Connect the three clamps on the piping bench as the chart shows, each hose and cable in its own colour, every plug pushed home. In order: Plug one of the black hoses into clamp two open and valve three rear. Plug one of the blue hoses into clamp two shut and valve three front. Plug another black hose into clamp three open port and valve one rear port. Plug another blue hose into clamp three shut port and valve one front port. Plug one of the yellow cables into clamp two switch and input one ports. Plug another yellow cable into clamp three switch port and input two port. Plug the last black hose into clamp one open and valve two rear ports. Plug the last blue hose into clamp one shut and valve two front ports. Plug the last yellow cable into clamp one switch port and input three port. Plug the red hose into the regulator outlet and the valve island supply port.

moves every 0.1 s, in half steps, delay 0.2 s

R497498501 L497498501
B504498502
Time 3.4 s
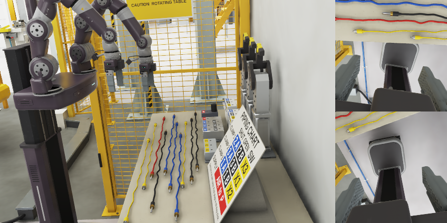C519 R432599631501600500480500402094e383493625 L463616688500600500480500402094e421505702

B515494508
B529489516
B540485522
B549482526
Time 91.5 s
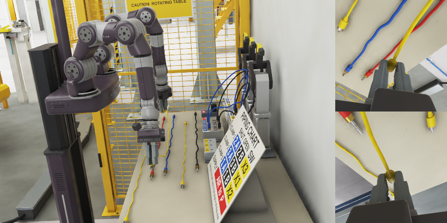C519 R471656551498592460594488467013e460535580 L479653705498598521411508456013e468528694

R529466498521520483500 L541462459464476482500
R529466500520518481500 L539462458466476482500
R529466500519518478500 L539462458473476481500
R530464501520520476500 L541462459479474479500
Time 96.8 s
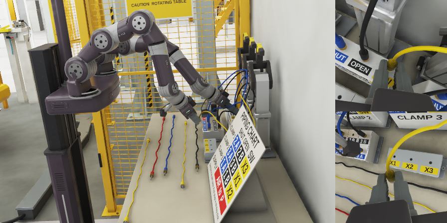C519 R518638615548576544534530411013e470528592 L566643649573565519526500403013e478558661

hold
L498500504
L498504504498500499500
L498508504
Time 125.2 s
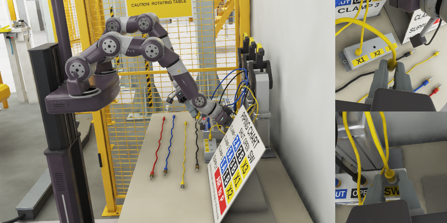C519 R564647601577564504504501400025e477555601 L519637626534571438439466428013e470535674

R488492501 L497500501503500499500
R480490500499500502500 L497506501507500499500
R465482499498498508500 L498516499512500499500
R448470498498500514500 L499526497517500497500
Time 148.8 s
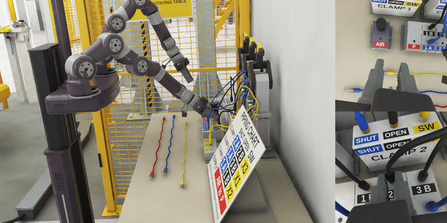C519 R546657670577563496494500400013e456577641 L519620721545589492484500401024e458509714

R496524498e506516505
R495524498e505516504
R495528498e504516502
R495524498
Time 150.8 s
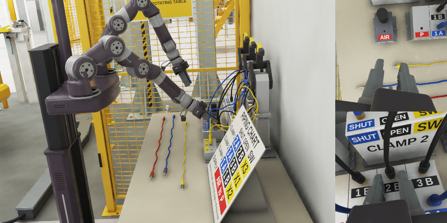C519 R544662670577564495494500400025e457580642 L516626723539592498468511406024e460511714

R435454503502502529500 L476530509526524510500
R428450500501500536500 L478530510525524513500
R429454492499496535500 L477530512526524516500
R438466483494494532500 L477530512525524518500
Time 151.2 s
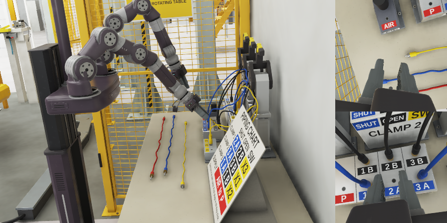C519 R534655671567574496494500400025e455564643 L512632726534594507452523415024e461516713

R448482470489488530500 L477530512523526517500
R456498456485480528500 L477530512523526517500
R464508448484478526500 L477528512523524517500
R467512443483476523500 L477528512522524514500
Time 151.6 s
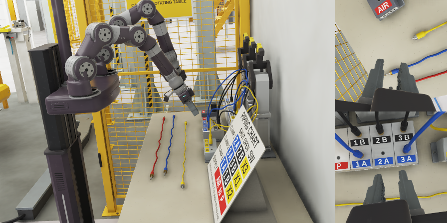C519 R520648668548588496501495400025e455545642 L507639729523595519433530432024e467520712

R467514441481474522500 L479528512522526514500
R467514441481474522500 L477528512523526517500
R467514443482474520500 L479528512522524519500
R469514442482476520500 L479528512520524518500
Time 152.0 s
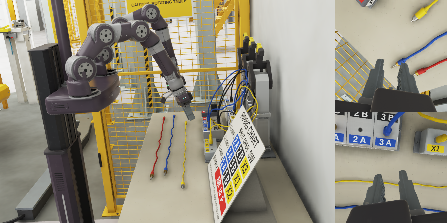C519 R513651655532594491524483404025e460540639 L502647732516593533416530454024e471526710

R469512442481476522500 L479528512521524516500
R469512442481474522500 L477528512520524518500
R469512442482474520500 L478528510521522521500
R469510442482476520500 L479526512521522521500
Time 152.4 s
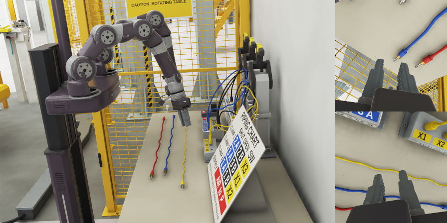C519 R506654642519597483546476414025e463539636 L498654736509589545406523475024e476534707

R469510442482476520500 L479526512522524519500
R471512443482474520500 L480526511522522519500
R471510443482474520500 L482522510519520515500
R472510441482476520500 L485518509517518512500
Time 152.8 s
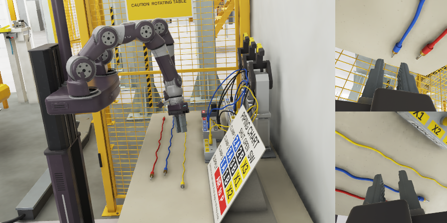C519 R501657631509596474563474427025e466540633 L494660738505583556401511493024e481543704

R470510440482476520500 L490512507512514508500
R471510443482474520500 L492508503507508503500
R471508443482474520500 L496502500504504502500
R472508441483474519500
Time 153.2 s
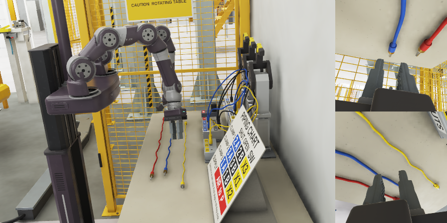C519 R494660617500592460582477447025e468543630 L491664740505575566400500507024e483552702

R474510442483476519500 L498498499
R473510444482476520500
R473508444480474519500
R475508445481474518500
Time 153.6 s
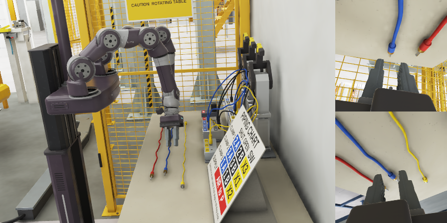C519 R488662604495585448593485467025e470547627 L491665741505574566400500508024e483553701

R477508450484476517500
R480506458487480514500
R485504469491486509500
R491502481493492506500
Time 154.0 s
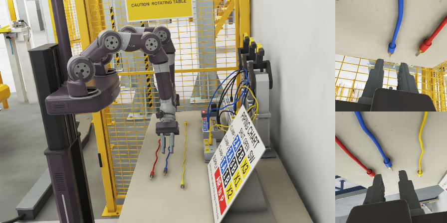C519 R483664592494577436599496486025e472552625 L491665741505575566400500508024e483553701

R495500491
hold
R498498499
hold
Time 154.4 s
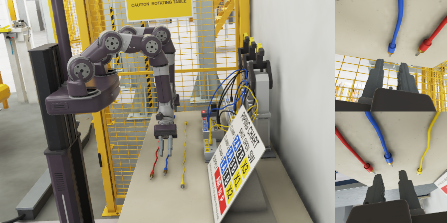C519 R482665589494574433600500492025e472554624 L491665741505575566400500508024e483553701

R499500497500500500496 L498500499500500500497
R497508492 L498506505
R496518485500498500500 L500516515
R494530475502496501500 L501528527501498498500
R492538470 L500536533
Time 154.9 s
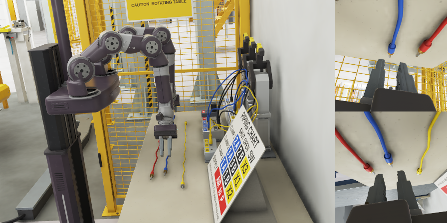C519 R482666588494574433600500492021e473555624 L491666741505575566400500508021e484554702

R494536475 L501534527500498500500
R494530484501498498500 L500528515
R497522492 L499520506
R498514495 L499514502
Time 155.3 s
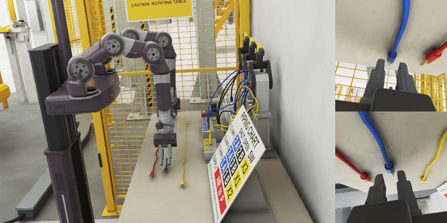C519 R481674582495574433600501493021e474562619 L492673748504574567400500507021e484561708

R497506497 L497506501
hold
hold
hold
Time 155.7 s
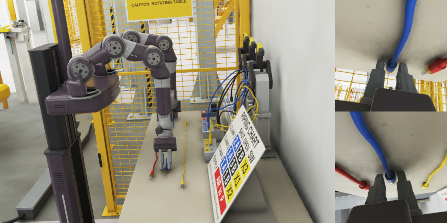C519 R481677581496574433600500494021e474566618 L492677749504574567400500507021e484565709

hold
hold
R500498500
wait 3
R498500499500500500479 L498498499500500500478
hold
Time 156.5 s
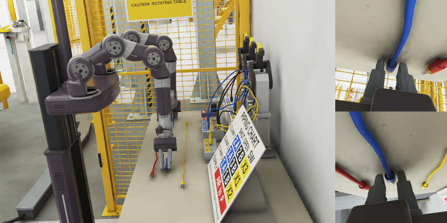C519 R481677581496575433600500494021e474566618 L492677749504574567400500507021e484565709

hold
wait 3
R498494499 L498494499
R498488499503502499500 L498488499499498497500
R498478499505504498500 L498478499495496496500
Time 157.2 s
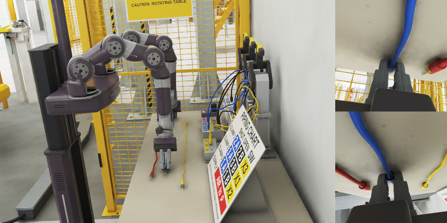C519 R481677581496574433600500494013e474566619 L492677749504574567400500507013e484565709

R498466499508506497500 L498464499492494494500
R500456504511510494500 L503454499489488491500
R504452511517514492500 L506450496485484489500
R510454518520514489500 L513450495482484485500
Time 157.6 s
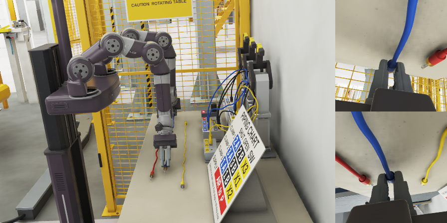C519 R481673582496577436600499492013e474560617 L492672749505577564400503504013e483559710

R514458526520514485500e495438491 L520452496481482483500e487466509
R517460534521514483500 L522454495481480483500
R519462535522514481500 L525456494481480480500
R517464534521514479500 L523458493481480480500
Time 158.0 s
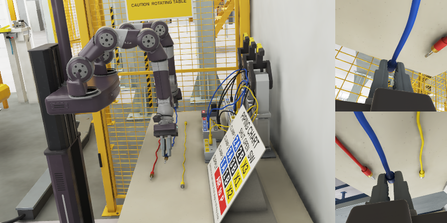C519 R483664585496585447598493483013e472545614 L495663748506582556401513493013e480545713

R516462536523514480500 L526456492481480480500
R518462537524516480500 L526456492481480480500
R521462536524518480500 L526456492481480480500
R521462536524518482500 L527456493481480480500
